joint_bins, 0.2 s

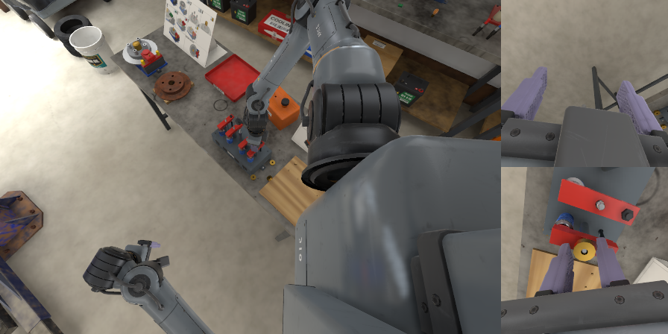R joints -7 86 -55 104 -29 -17 -73, 180 -503 172, 0 0 -100, -19 -98 0, 32. L joints 18 -7 -37 86 21 -106 17, 463 -8 302, 0 0 -100, 0 -100 0, 94. Torso joints 772. Base. Head -85 68. Camera 165 -57 1020, 3 -37 -93, -100 -9 0

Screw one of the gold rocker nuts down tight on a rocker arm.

130 127 126 127 128 128 49 87 128 128 128 128 128 128 128 255 128 128 128 128 128 128
